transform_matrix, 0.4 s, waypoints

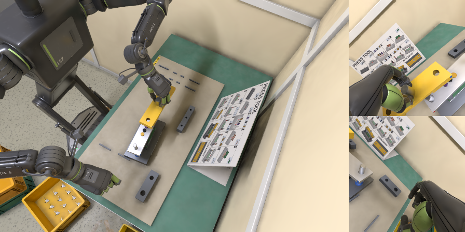R 480 -333 182, 0 0 -100, 98 21 0, 26, tips 16 19 107, 17 75 108, 6 44 74, -10 40 66, -21 39 59. L 493 27 213, 1 -1 -100, -100 10 -1, 15, tips 15 -31 124, 24 -62 125, 6 -61 126, -10 -43 56, -22 -42 51. Base. Camera 719 -380 972, -16 44 -88, 89 46 7
right matrix: -0.205 0.979 -0.001 0.480 0.979 0.205 -0.003 -0.333 -0.002 -0.001 -1.000 0.182; gripper: 0.026; thumb: 0.016 0.019 0.107; index: 0.017 0.075 0.108; middle: 0.006 0.044 0.074; ring: -0.010 0.040 0.066; little: -0.021 0.039 0.059
left matrix: -0.097 -0.995 0.006 0.493 -0.995 0.097 -0.007 0.027 0.006 -0.007 -1.000 0.213; gripper: 0.015; thumb: 0.015 -0.031 0.124; index: 0.024 -0.062 0.125; middle: 0.006 -0.061 0.126; ring: -0.010 -0.043 0.056; little: -0.022 -0.042 0.051
base: 0.000 0.000 0.000

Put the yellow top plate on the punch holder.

right matrix: -0.205 0.979 -0.001 0.480 0.979 0.205 -0.003 -0.332 -0.003 -0.001 -1.000 0.182; index: 0.016 0.076 0.107; ring: -0.010 0.040 0.065
left matrix: 0.015 -1.000 0.025 0.487 -1.000 -0.015 -0.011 -0.063 0.012 -0.025 -1.000 0.204; gripper: 0.000; thumb: 0.017 -0.051 0.117; index: 0.022 -0.052 0.122; middle: 0.006 -0.050 0.121; ring: -0.011 -0.042 0.056; little: -0.021 -0.042 0.051
